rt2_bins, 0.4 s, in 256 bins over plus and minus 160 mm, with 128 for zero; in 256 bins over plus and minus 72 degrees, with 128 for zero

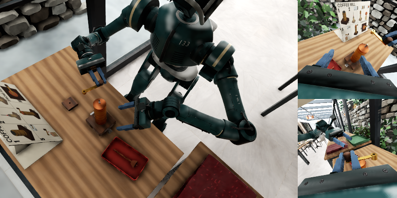R 439 -113 1050, 35 93 -10, 93 -35 -3, 20. L 498 53 1032, 49 -65 -59, -79 -61 1, 80. Base. Camera 769 242 1754, -49 -19 -85, -60 78 17

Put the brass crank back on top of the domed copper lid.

0 109 162 122 138 120 141 255 128 128 128 128 128 128 69 128 128 128
